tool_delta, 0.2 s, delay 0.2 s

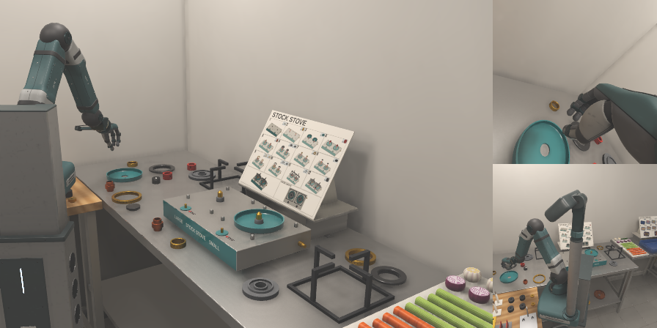R -560 546 2068, 8 94 32, 23 -33 92, 18, tips 15 30 124, 24 63 125, 6 64 125. Base. Camera 695, 0 29 96, 100 -1 0

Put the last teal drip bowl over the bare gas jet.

R480442542500498505501t500501500i500500499m500500500
